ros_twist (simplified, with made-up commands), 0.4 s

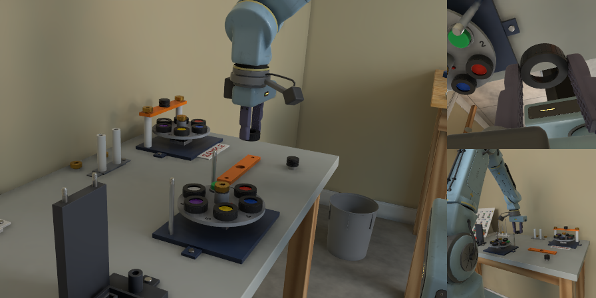R 516 128 133, 1 -1 -100, -6 -100 1, 37. Base. Camera 224 867 367, 39 -86 -32, -90 -43 5

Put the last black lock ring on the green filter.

twist: {linear: {x: 0.020, y: 0.199, z: -0.056}, angular: {x: -0.01, y: 0.02, z: 0.42}}
gripper: {position: 0.027}
cmd_vel: {linear: {x: 0.000, y: 0.000}, angular: {z: 0.000}}
